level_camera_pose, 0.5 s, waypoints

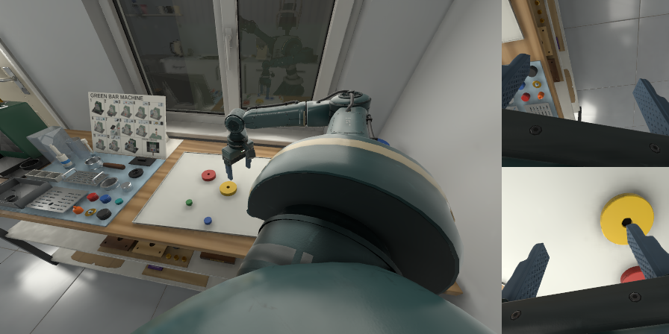R -44 431 491, 0 100 2, -71 1 -70, 83. L -405 165 114, 0 100 0, -50 0 -87, 110. Base. Head -60 40. Camera 517, 0 64 77, 100 0 0
R489608373500600502429501430083 L399541278500600500450500413110 B500500500 E500500

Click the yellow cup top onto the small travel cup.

R478616365500600501431501427083
